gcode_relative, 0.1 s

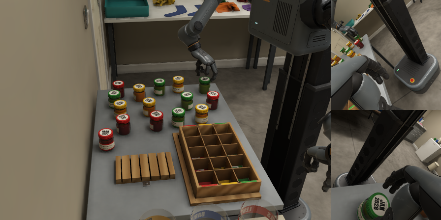R 180 -325 94, 0 1 -100, -46 89 1, 63, tips 16 7 123, 27 86 124, 6 87 124, -13 40 67. L 261 441 128, 0 0 -100, 30 95 0, 60, tips 16 -8 124, 27 -85 125, 6 -85 125, -13 -40 67. Camera 956 889 793, -36 -77 -53, -91 42 0

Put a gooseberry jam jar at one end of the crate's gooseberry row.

T1 G91 G1 X-0.3 Y-0.5 Z-6.4 A0.0 B0.0 C0.0 S58.3
T1 M100 (thumb) -0.1 3.9 0.0
T1 M100 (index) -0.4 -4.2 0.0
T1 M100 (middle) 0.0 -3.5 0.1
T2 G91 G1 X0.1 Y0.0 Z0.0 A0.0 B0.0 C0.0 S60.2
